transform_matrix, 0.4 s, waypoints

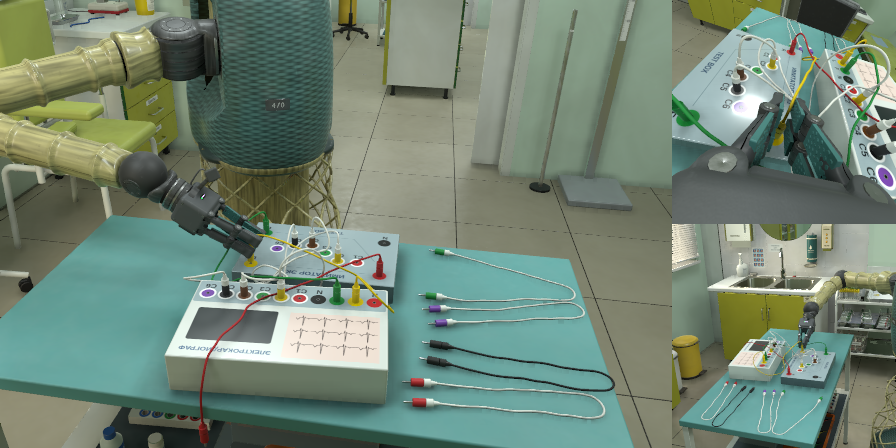R 625 -129 94, 35 78 -52, 91 -41 0, 12. Camera 1601 -224 664, -85 23 -48, 25 97 2
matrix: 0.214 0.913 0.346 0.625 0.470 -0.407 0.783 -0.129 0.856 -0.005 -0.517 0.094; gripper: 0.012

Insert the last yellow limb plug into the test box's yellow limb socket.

matrix: 0.218 0.913 0.344 0.625 0.481 -0.407 0.777 -0.128 0.849 -0.004 -0.528 0.086; gripper: 0.000
